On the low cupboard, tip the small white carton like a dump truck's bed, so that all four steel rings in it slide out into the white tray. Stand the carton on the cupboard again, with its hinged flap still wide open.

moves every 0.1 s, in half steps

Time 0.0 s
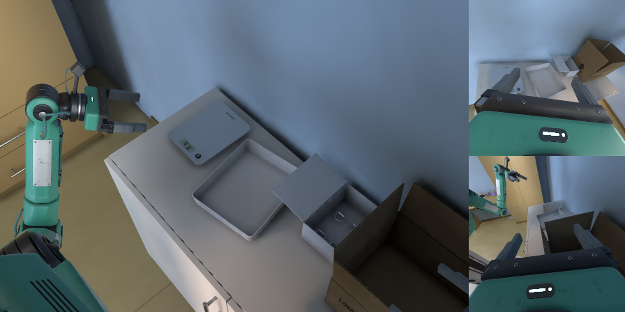C554 R566707325445530578581498558110e558753224 L434714438590539519527483405110e361773387

R500498498 L500498498500500500460
L505502495500502500460
L516508489502506502460
L538518478505512503460
L560528466505518507470
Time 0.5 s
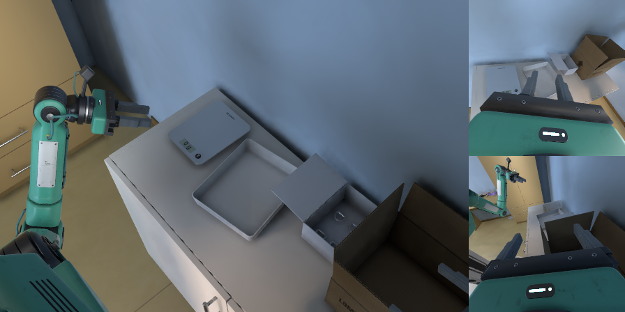C554 R566707325445530578581498558110e558753224 L439717435590541514522486403029e361774387

L577536458506524509500
L587540454506526509500e524504509
L589540454508526509500e533504512
L590540452508526509500
L590538452508528509500
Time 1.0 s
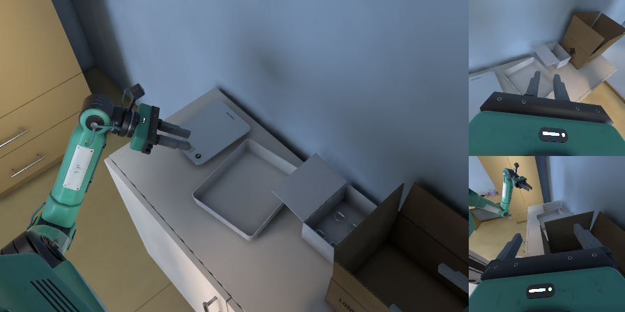C554 R566707325445530578581498558110e558753224 L463728424588548496500493400028e367774389

L589538454506528509500
L589538454506528509500e552498524
L589540454508528509500e561500521
L591540454508528509500e565498520
L589538454508526509500e569496519
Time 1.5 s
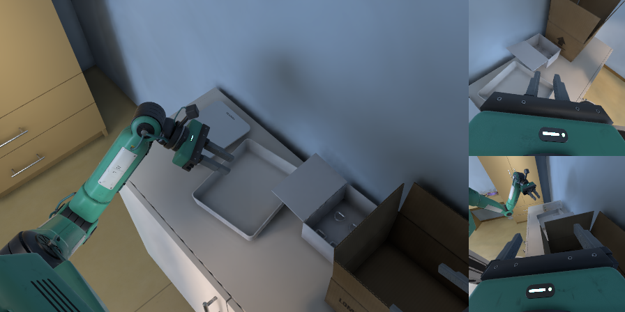C554 R567707325445530578581498558110e558753224 L487739412580556478475498403028e381773395

L587538454508526509500e573496516
L587540454506526509500e578496511
L587542454506528509500e579494509
L587542454508528509500e582494504
L585544455508526509500
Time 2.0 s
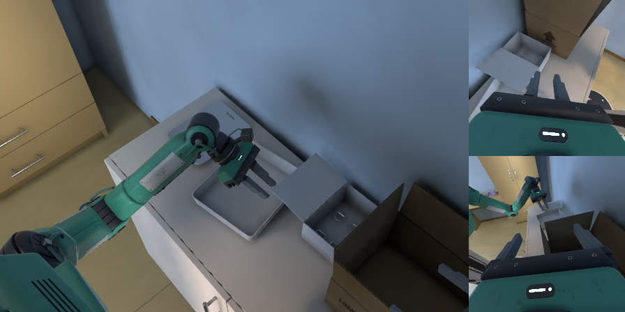C554 R567707325445530578581498558110e558753224 L510751401567564463452500412028e400772398

L583546455508526509500
L581548455508526509500
R496498499 L579550456507526507500e582490490
L571556457505526507500e577492485
L563560459506526509500e568490482
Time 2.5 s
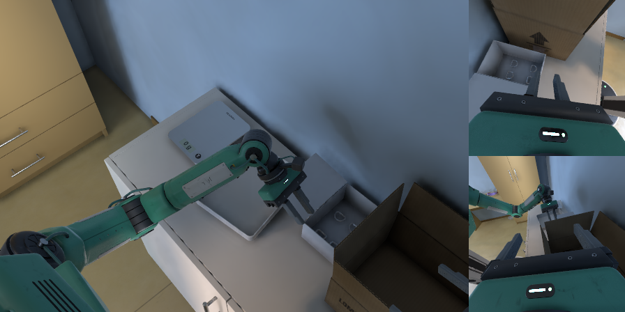C554 R566707325445530578581498558110e558753224 L531765389552572453432500426028e420769397

L545550469505520507500e552490486
L526538478505512503500
L510522490502506502500
hold
hold
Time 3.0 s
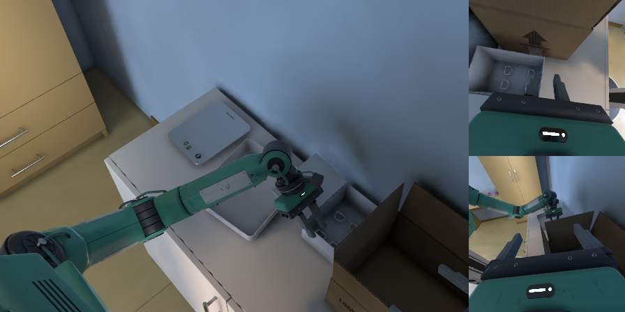C554 R566707325445530578581498558110e558753224 L536772385545574451426500432028e428768394

hold
hold
hold
L494496499
hold
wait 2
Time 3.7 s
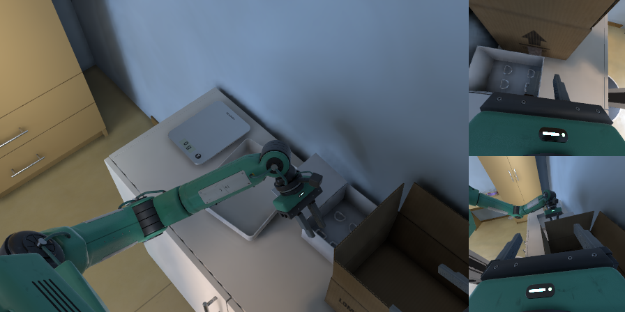C554 R566707325445530578581498558110e558753224 L536772385545574451426500432028e427768394

L508500500
L518504500
L527522493
L529542484
L528552478
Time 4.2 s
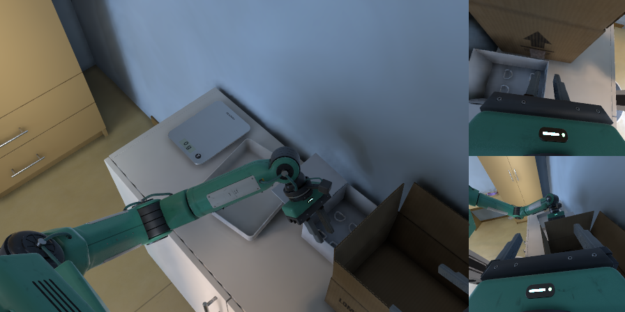C554 R566707325445530578581498558110e558753224 L542779383545574450426500432028e431768393

L520552480
L515544481
L508532488e506512480
L505518493
L501508496
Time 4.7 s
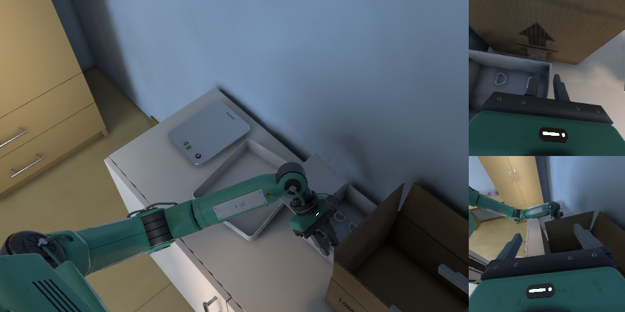C554 R566707325445530578581498558110e558753224 L546788380545574451426500432028e433771388

L500502498
L498500500500498500500
hold
hold
L498498500500500498492
hold
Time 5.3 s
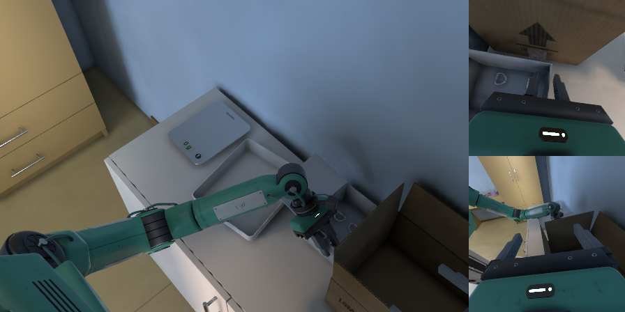C554 R566707325445530578581498558110e558753224 L546788380546574451427500432028e433771388

hold
hold
hold
L496498499500500500492
hold
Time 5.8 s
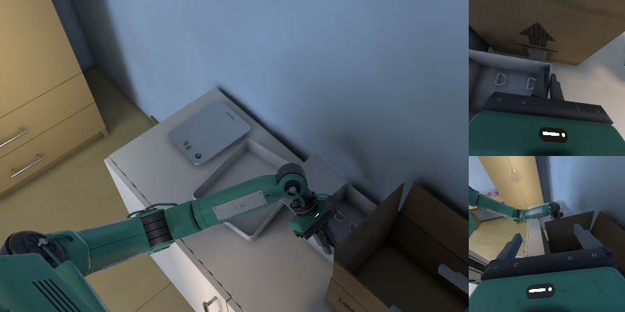C554 R566707325445530578581498558110e558753224 L546788380546574451427500432012e432771388

L498498500500500500495
L498498500
L498498500500500500497
hold
hold
L498496500
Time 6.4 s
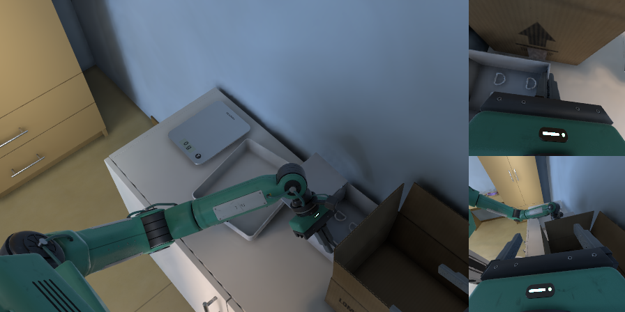C554 R566707325445530578581498558110e558753224 L546788380546574451427500432002e433771388

L498490500
L496478499
L494458499
L489442498
L483436495498498502500
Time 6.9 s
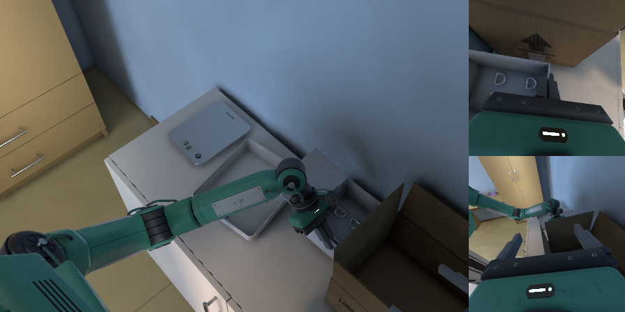C554 R566707325445530578581498558110e558753224 L545781380546574451427500432002e433769390

L478442494497494505500
L481456496497494505500e503496504
L485474499496494503500
L492488500496496503500
hold
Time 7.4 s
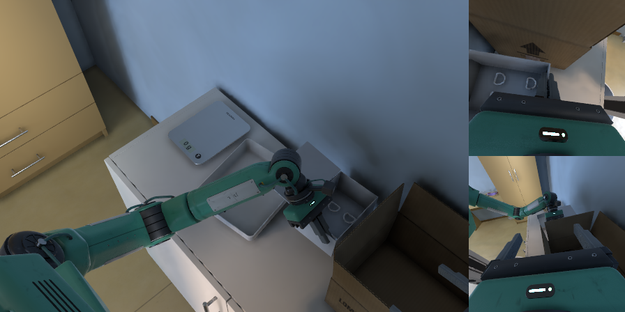C554 R566707325445530578581498558110e558753224 L541772379546574451431495428002e433769391

hold
hold
L496490499498498500500
L492478500492492500500
L488464502483486497500
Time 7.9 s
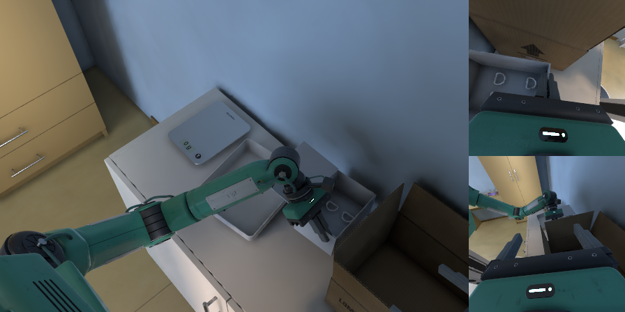C554 R567707325445530578581498558110e558753224 L541769379547572449433492426002e432769391

L487454505475484495500
L487450505470482492500
L487450505467482488500
L487450507467482486500e485526474
L485452509467482486500e486526470
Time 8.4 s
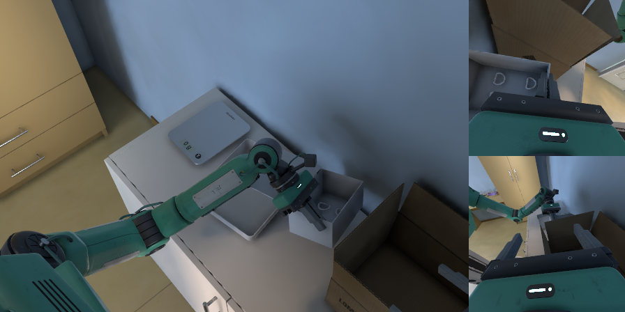C554 R566707325445530578581498558110e558753224 L538756380562552441444475421002e428774388

L484456511469482486500e484528469
L482458514469480488500
L479460516470478492500
L476464521471474498500
L472466526472472502500
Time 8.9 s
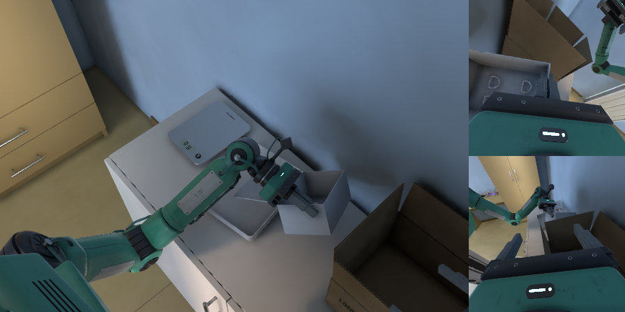C554 R566707325445530578581498558110e558753224 L533746385577531444459457420002e422780380

L471468528472472503500
L471470530472472503500
L470474532472472502500e483516477
L471476536471474500500e484518471
L469478537471474498500e486518470
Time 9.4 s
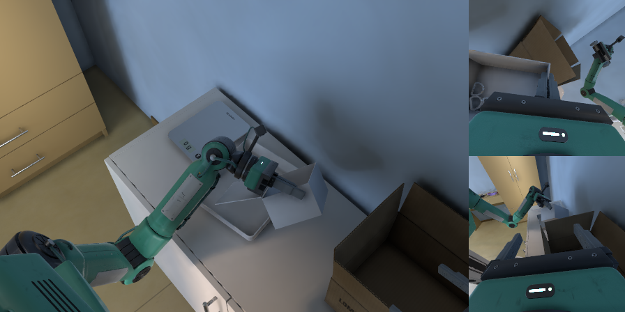C554 R566707325445530578581498558110e558753224 L526740393589519458479436426002e416785375

L467478539471474496500
L465480542470474494500
L464484546469478496500
L465488548467480496500
L465490548465482499500
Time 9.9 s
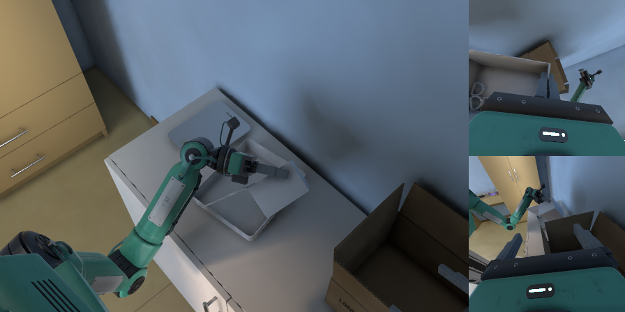C554 R566707325445530578581498558110e558753224 L517736405596506474491417444002e412789368

L465494548463486499500e499506484
L465498550464492501500e502502491
L467502549462496501500
L469504549462500501500
L471506549462502501500
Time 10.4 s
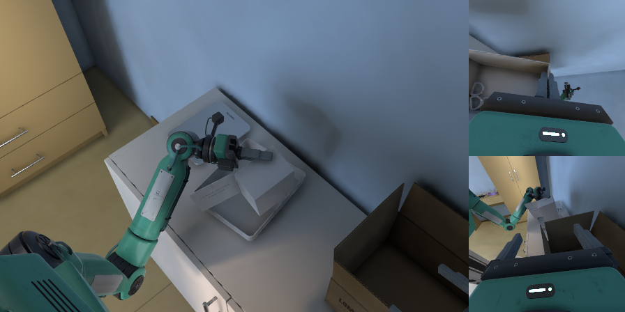C554 R566707325445530578581498558110e558753224 L509736418598499478494403476002e411790367

L475510548461504500500
L479514549461504500500
L484520552461502500500
L488522553463500499500e514494509
L490518551467500496500e518494507
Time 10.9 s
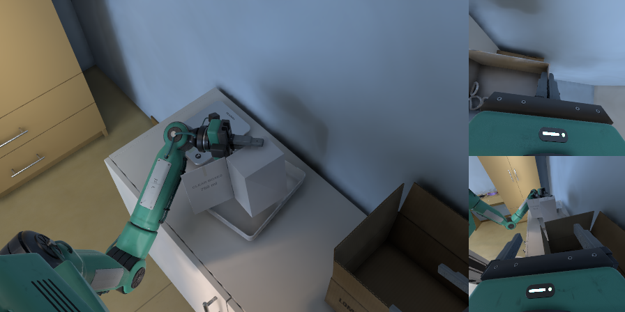C554 R566707325445530578581498558110e558753224 L505741431597491478493401510002e411788370

L490512545468500494500e518494507
L488506541472500491500
R498498498 L483504538474498491500
L480504534477498488500
L478506533477498486500
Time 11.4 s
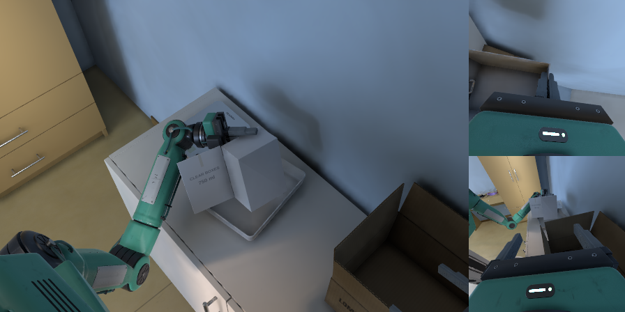C554 R566707325445530578581498558110e558753224 L501743442596477482484407533002e414787371

L476508531477498486500
L476510531477498486500
L475512529479498486500e516500491
L477514529478498484500
L479514527478498484500
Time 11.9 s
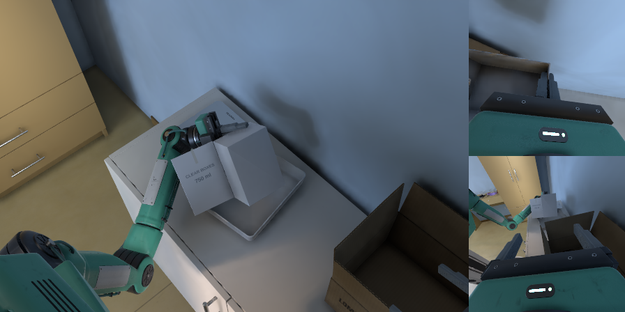C554 R566707325445530578581498558110e558753224 L495747450592462490472419551002e417788368

L480514524481498485500
L483512518486498491500
L490508510491498494500
L493502505
L496500501498500498500
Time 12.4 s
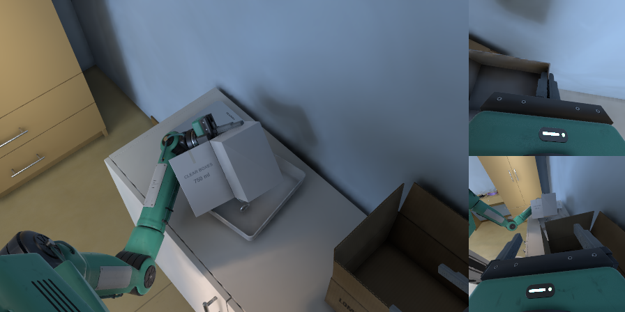C554 R566707325445530578581498558110e558753224 L492749453589455495465426557002e419788367

hold
hold
hold
hold
hold
